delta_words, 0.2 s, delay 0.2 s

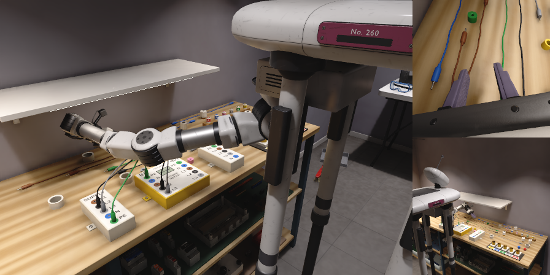R -352 543 1067, 53 64 55, 84 -29 -46, 40. Base. Camera 611, 0 43 90, 100 0 0

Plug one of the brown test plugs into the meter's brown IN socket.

R right 23 down 7 away 79 tipaway 10 cw 15 tipleft 12 open 9 B500500500
